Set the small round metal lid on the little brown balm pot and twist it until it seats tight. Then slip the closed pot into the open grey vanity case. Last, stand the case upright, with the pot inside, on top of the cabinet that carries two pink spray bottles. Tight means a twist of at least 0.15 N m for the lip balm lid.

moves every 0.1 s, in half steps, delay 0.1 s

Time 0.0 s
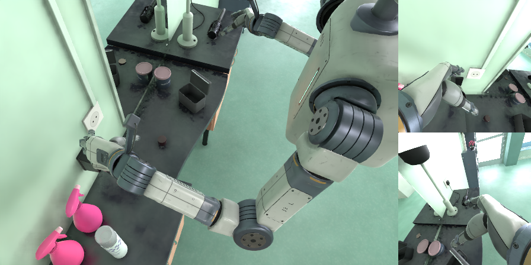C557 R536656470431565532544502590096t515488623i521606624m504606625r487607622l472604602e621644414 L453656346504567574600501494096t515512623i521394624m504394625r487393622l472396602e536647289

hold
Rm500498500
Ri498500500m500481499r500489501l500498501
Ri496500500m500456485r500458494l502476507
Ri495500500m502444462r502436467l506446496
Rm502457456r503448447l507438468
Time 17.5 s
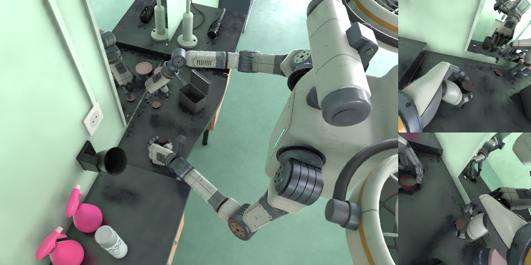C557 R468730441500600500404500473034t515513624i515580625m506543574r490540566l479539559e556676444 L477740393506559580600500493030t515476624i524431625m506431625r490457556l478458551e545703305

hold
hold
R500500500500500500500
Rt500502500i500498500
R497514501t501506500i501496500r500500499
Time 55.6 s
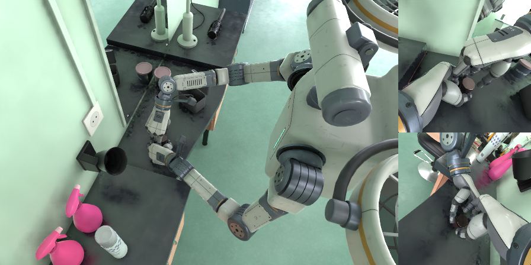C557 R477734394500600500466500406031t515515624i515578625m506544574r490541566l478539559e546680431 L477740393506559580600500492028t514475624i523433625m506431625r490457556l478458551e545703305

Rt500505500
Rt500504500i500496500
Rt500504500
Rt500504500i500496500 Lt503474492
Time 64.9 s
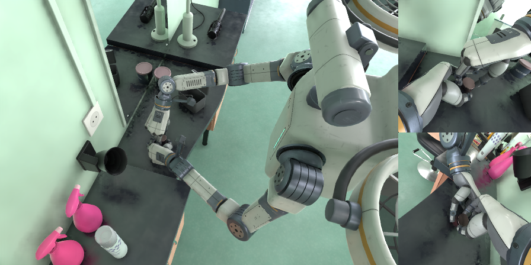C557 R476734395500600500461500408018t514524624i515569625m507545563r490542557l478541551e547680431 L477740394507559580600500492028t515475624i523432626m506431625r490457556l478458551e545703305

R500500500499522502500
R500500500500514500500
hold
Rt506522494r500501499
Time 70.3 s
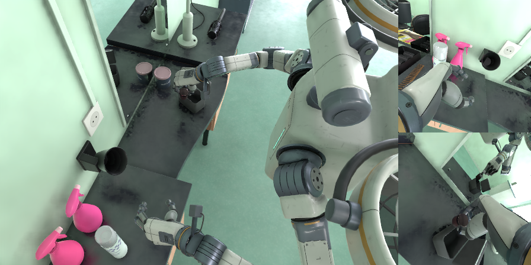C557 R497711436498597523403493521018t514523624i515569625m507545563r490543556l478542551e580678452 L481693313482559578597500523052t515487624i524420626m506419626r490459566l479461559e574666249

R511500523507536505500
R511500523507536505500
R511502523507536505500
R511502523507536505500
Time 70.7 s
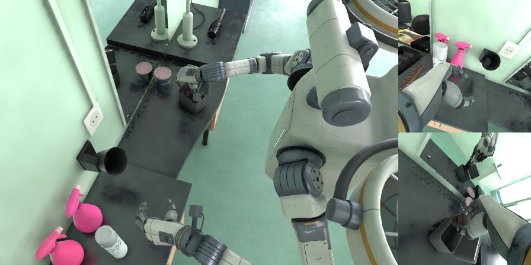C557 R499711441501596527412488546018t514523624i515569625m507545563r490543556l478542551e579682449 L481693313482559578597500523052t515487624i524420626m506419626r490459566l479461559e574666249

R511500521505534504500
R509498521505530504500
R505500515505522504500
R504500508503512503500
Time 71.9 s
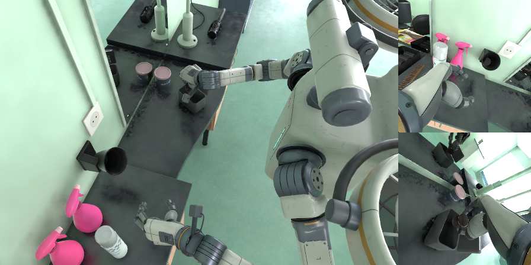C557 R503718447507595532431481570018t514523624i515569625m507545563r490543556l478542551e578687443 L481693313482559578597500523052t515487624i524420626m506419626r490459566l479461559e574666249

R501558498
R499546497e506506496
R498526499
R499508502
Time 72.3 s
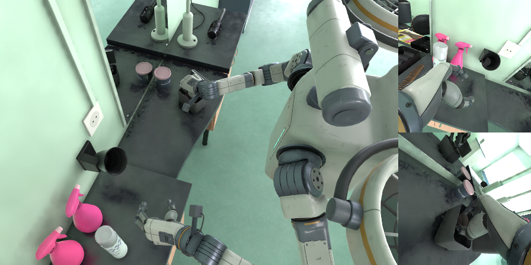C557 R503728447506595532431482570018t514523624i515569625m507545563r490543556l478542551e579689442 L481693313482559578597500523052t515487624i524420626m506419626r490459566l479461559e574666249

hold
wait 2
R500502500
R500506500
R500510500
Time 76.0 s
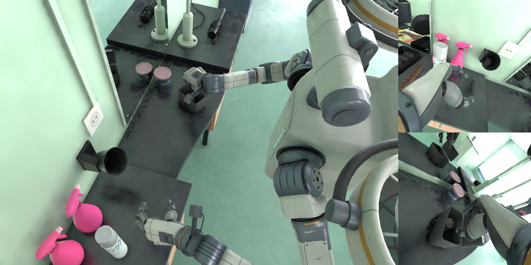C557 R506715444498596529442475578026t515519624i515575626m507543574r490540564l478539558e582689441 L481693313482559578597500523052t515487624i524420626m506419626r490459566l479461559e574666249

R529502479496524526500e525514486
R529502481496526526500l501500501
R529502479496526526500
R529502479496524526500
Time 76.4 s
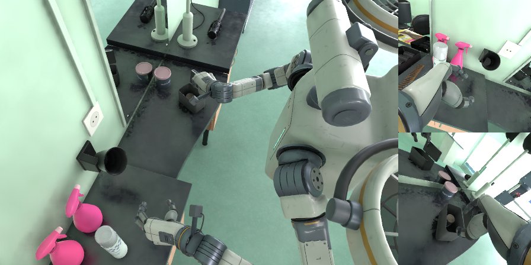C557 R511716441486595529461468586026t515519624i515575626m507543574r490540566l478539559e586692439 L481693313482559578597500523052t515487624i524420626m506419626r490459566l479461559e574666249

R529502481496524526500e531526458
R527504480496524526500e534532444
R526506482496526526500e533528442
R523506483496526526500e531524441
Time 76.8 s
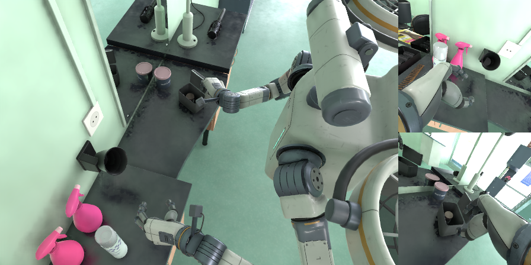C557 R517716436472591531484464592026t515519624i515575626m507543574r490540566l479539560e592697430 L481693313482559578597500523052t515487624i524420626m506419626r490459566l479461559e574666249

R521508484497524525500e531520441
R520510486497524525500e530516438
R518510487496524526500t500499500i500501500e527512440
R515514489495524526500t500487500i500513500e523510438
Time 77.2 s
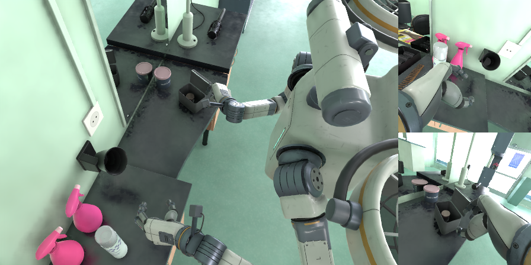C557 R522718432460585536511466593026t515519624i515575626m507543574r490540566l479539560e600702414 L481693313482559578597500523052t515487624i524420626m506419626r490459566l479461559e574666249

R512518490495526526500t500481500i500519500e519508445
R510520491496526526500
R508522495496526526500
R504526495495524526500
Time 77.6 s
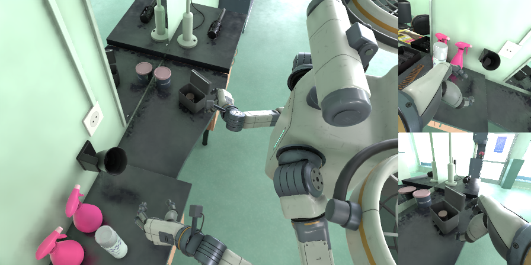C557 R524721431452578541533472590050t515503624i515592626m507543574r490540566l479539560e603703405 L481693313482559578597500523052t515487624i524420626m506419626r490459566l479461559e574666249

R501530498495524526500
R498530499495524526500
R497530501495524526500
R495530502495524526500
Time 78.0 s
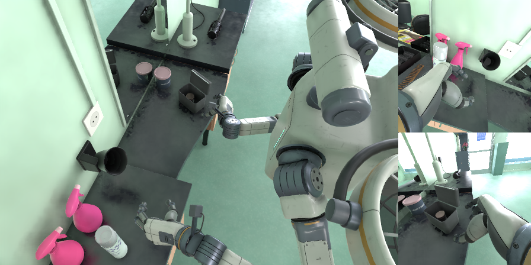C557 R524727430446569548553484583054t515499624i515594626m507543574r490540566l479539560e602704399 L481693313482559578597500523052t515487624i524420626m506419626r490459566l479461559e574666249

R496530500495522526500
R497524501497518520500
R498518499497514514500
R498510499497508507500
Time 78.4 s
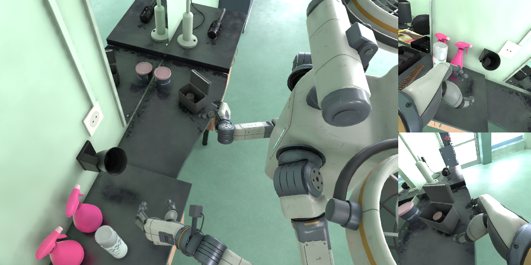C557 R524733431443561555568497573054t515499624i515594626m507543574r490540566l479539560e599704395 L481693313482559578597500523052t515487624i524420626m506419626r490459566l479461559e574666249

R500504500499504504500
hold
hold
hold
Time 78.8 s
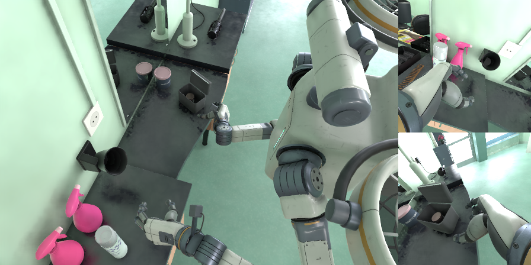C557 R524734431443559557571501570054t515499624i515594626m507543574r490540566l479539560e598705394 L481693313482559578597500523052t515487624i524420626m506419626r490459566l479461559e574666249

Rt500498500i502502500m499500506
Rt500495501i504506500m499504524
Rt500491499i506509499m498527544
Rt500491499i507509499m499552545
Ri505506499m500557527
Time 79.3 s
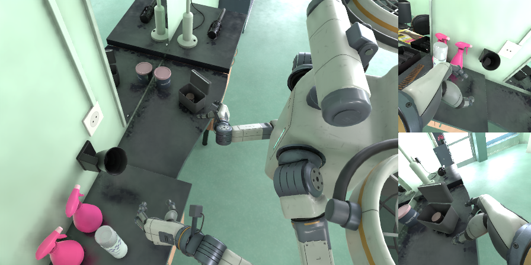C557 R524734431443559557571500570070t515493624i520601625m504555609r490540566l479539560e598705394 L481693313482559578597500523052t515487624i524420626m506419626r490459566l479461559e574666249

Rm503536507
Rm502518499
hold
hold
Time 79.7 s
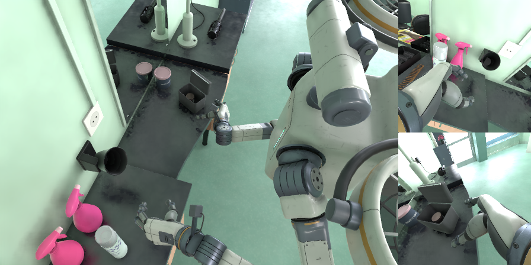C557 R524734431443559557571500570096t515488623i523606624m506604625r490540566l479539560e598704394 L481693313482559578597500523052t515487624i524420626m506419626r490459566l479461559e574666249

hold
R485510518t500501500i500498500m500499500
R470520534t500506501i500495501m500495500
R465520536i500494501
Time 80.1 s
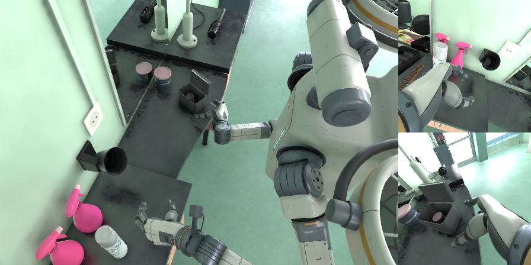C557 R521736434443559557571500570096t515489623i523603625m506605625r490540566l479539560e597705394 L481693312482559578597500523052t515487624i524420626m506419626r490459566l479461559e574666249

R467516530t500507501i501498500m500495500
R469512525m500495500
R473508520i501504498m500495500
R485504511i500504498m500497500
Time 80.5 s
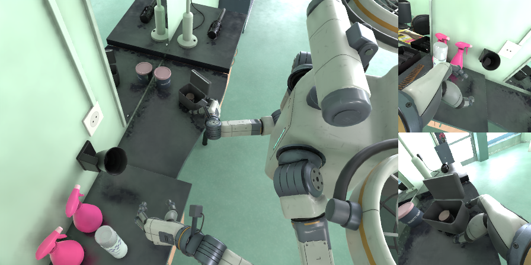C557 R515739440443559557571501570085t515497624i524595627m506599625r490540566l479539560e590705397 L481693313482559578597500523052t515487624i524420626m506419626r490459566l479461559e574666249

R494502504t500504500i500507498
Rt501511501i500503499m500496500r500500498l500500498
R500500500t501518501i500499500m500492500r500500497
Rt501529499i500490502m500485500l500500497
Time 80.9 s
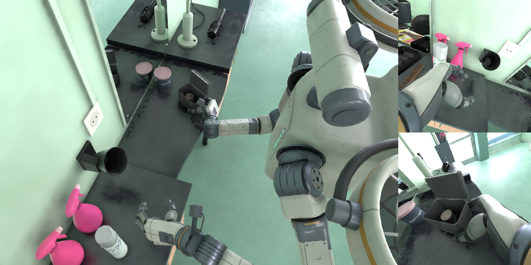C557 R513740441443559557571501570075t515504625i523595627m506593625r490540565l479539558e588705398 L481693313482559578597500523052t515487624i524420626m506419626r490459566l479461559e574666249

Rt502536495i499485501m500483498r500500497
Rr500500497l501500498
Rt502536493i499485499m500486497l501501498
Ri500488499m499483497r500500497l501501498
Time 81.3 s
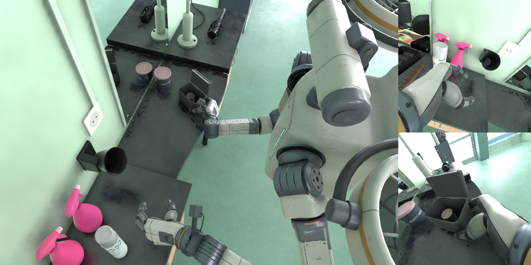C557 R513740441443559557571501570065t516509625i523589628m506588625r491540562l479540556e588705398 L481693313482559578597500523052t515487624i524420626m506419626r490459566l479461559e574666249

Rl500500498
Rm500481498r500500497l500500498
hold
Rt501532494m500481497r499501498l500501498
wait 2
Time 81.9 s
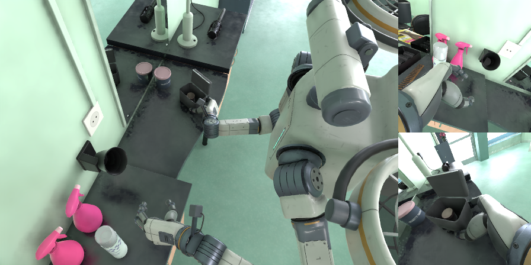C557 R513740441443559557571501570064t515510625i523590627m506589625r490541557l479541552e588705398 L481693313482559578597500523052t515487624i524420626m506419626r490459566l479461559e574666249

Rr500501499l500501499
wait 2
R497474490r500502499e499500504
R494450476500496500500
R489452460502486501500
R490466447502476501500
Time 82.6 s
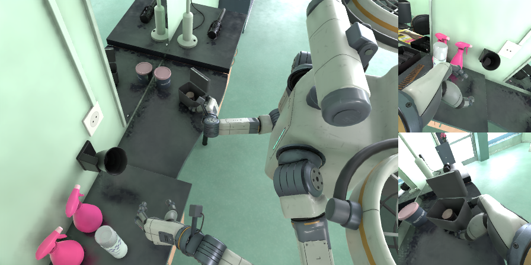C557 R512733438441559555569501572064t515510625i523590627m506589625r490543556l478542551e589705397 L481693313482559578597500523052t515487624i524420626m506419626r490459566l479461559e574666249

R489478438502468501500
R489486434500464500500
R489490434500464500500
R489490434502464501500e523498513
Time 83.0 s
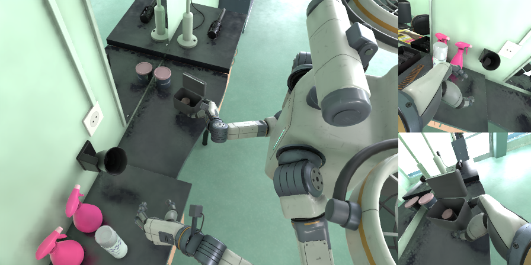C557 R509729424430559540550501587064t515510625i523590627m506589625r490543556l478542551e595705397 L481693313482559578597500523052t515487624i524420626m506419626r490459566l479461559e574666249

R489490434502462501500
R489490434502462501500
R486490435499464502500
R486490435500464500500
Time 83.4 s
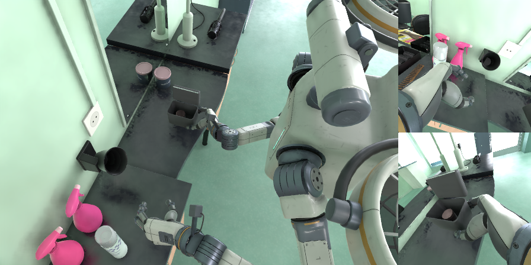C557 R506727408422559519524500597064t515510625i523590627m506589625r490543556l478542551e599705399 L481693313482559578597500523052t515487624i524420626m506419626r490459566l479461559e574666249

R488490436502464501500
R486490435501464503500
R485492437499464502500e496498518
R485492437500464500500e492500521
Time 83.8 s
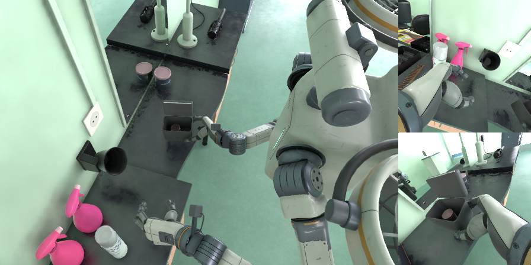C557 R503725395419559500500500600064t515510625i523590627m506589625r490543556l478542551e600704400 L481693313482559578597500523052t515487624i524420626m506419626r490459566l479461559e574666249

R485492437500464500500e490500515
R484492434500464500500e487502512
R481494426500464500500e481502506
R477494419501462503500e474504501
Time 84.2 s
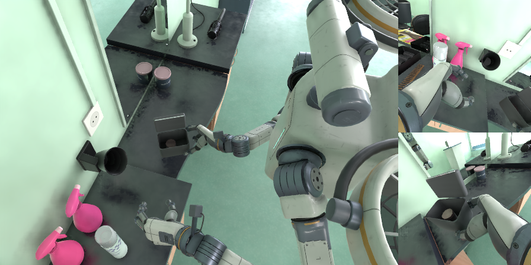C557 R499724380422559478474501596064t515510625i523590627m506589625r490543556l478542551e598704404 L481693313482559578597500523052t515487624i524420626m506419626r490459566l479461559e574666249

R476496416501462503500e469504497
R477498419500464500500e465502497
R476498421500464500500e461500496
R476498421500464500500e458500497
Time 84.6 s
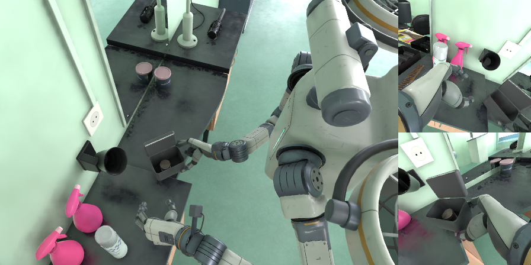C557 R494723361431559458448500586064t515510625i523590627m506589625r490543556l478542551e591705403 L481693313482559578597500523052t515487624i524420626m506419626r490459566l479461559e574666249

R478500423500464500500e456500496
R480504433500468500500e460498498
R485514449499480502500e472498489
R490520464e485500484
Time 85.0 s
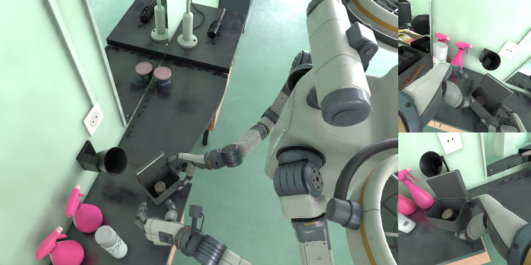C557 R489724343445559441427500568064t515510625i523590627m506589625r490543556l478542551e580705401 L481693313482559578597500523052t515487624i524420626m506419626r490459566l479461559e574666249

R496514483500498500500
hold
hold
hold
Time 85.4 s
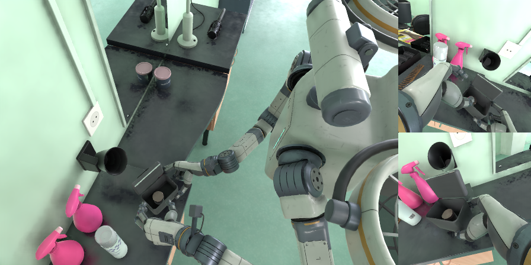C557 R488727340446559440426500567064t515510625i523590627m506589625r490543556l478542551e579705400 L481693313482559578597500523052t515487624i524420626m506419626r490459566l479461559e574666249

hold
R500502500
R500506500499500502500
R500508500
R500510500
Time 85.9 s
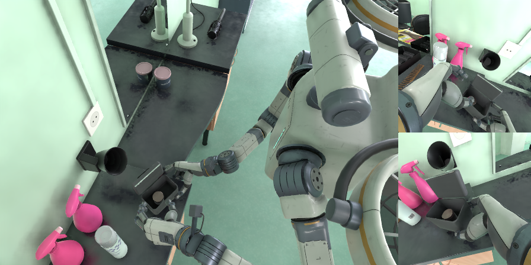C557 R488728340446559440426500567064t515510625i523590627m506589625r490543556l478542551e579705400 L481693313482559578597500523052t515487624i524420626m506419626r490459566l479461559e574666249

R500510500
R500508500
R500506500
R500508500
